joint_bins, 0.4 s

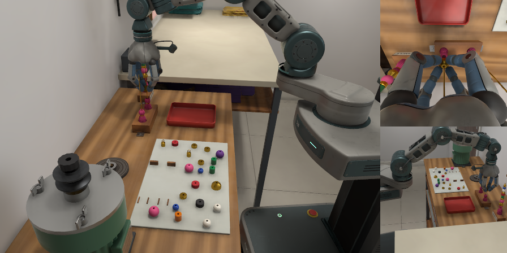R joints 53 -39 44 67 0 69 -49, 634 -251 122, 0 0 -100, 82 57 0, 19, tips 0 -19 158, 20 0 157, 0 19 158, -18 0 157. Torso joints 521. Base. Camera 571 719 555, -8 -84 -53, -100 9 1

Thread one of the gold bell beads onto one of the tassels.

128 128 128 128 128 128 128 39 128 123 129 133 128 129 128 134 129 123 128 129 128 128 128 128
